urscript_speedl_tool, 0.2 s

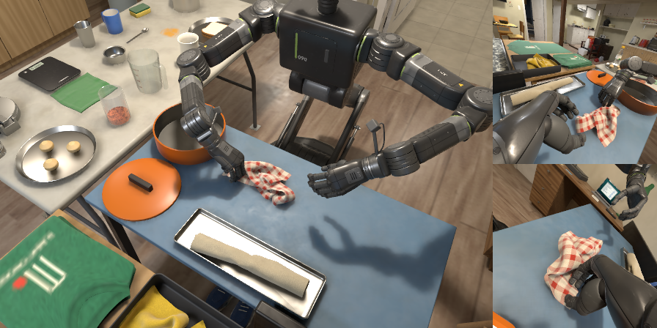R -45 916 752, 0 100 -1, 92 0 -39, 19, tips 15 26 125, 21 60 126, 4 60 125, -13 58 122, -27 61 109. L 202 780 637, -44 69 57, 79 0 61, 36, tips 15 -21 125, 21 -72 125, 4 -73 125, -12 -73 121, -28 -75 109. Base. Camera 1691, 0 76 65, 100 0 0

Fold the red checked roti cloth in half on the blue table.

speedl(in_tool([0.000, 0.000, 0.000, 0.00, 0.00, 0.00]), a=5) # right
rq_move(221) # right
set_thumb([0.000, -0.015, 0.001]) # right
set_index([0.000, -0.017, 0.001]) # right
set_middle([0.000, -0.013, 0.005]) # right
set_ring([0.000, -0.016, 0.000]) # right
set_little([0.000, -0.016, 0.000]) # right
speedl(in_tool([0.000, 0.000, 0.000, 0.00, 0.00, 0.00]), a=5) # left
rq_move(159) # left
set_thumb([0.000, 0.000, 0.000]) # left
set_index([0.000, 0.000, 0.000]) # left
set_middle([0.000, 0.000, 0.000]) # left
set_ring([0.000, 0.000, 0.000]) # left
set_little([0.000, 0.000, 0.000]) # left
set_base([0.000, 0.000, 0.00])
